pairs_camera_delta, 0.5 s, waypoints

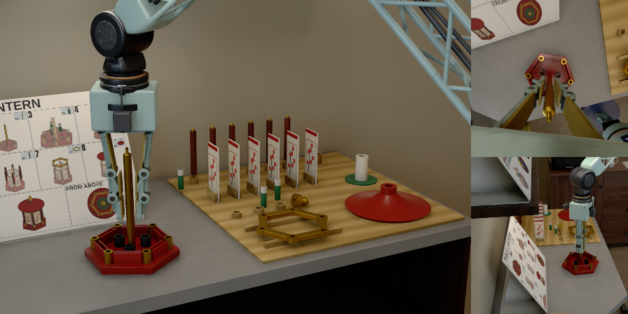R -205 95 1518, -1 94 33, 100 0 2, 24. Camera 675, 0 -95 -31

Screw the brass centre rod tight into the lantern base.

position x=+0 y=+0 z=+0 rotation rx=+0.3 ry=-45.8 rz=-16.2
